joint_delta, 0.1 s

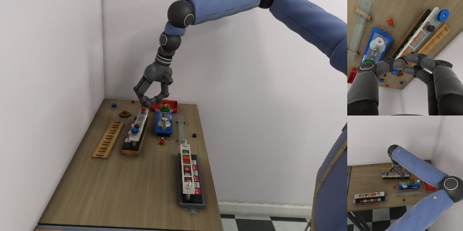R joints 115 34 -112 108 -68 3 105, 809 -130 154, 26 7 -96, 49 85 20, 0, tips 0 -11 159, 15 9 161, -15 3 158. Torso joints 591. Base. Camera 265 726 611, 40 -80 -45, -87 -48 8

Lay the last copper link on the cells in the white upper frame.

R508501510571518487460500t500504498i500493496m500499499
